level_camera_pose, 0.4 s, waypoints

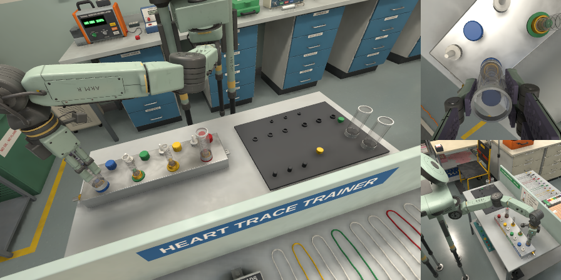R -385 382 302, 0 100 0, 88 0 -48, 34. Base. Camera 521, -8 71 70, 99 11 0
R404596325500600500588500452034 B500500500

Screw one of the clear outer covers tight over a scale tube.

R404595325500600500587500451045
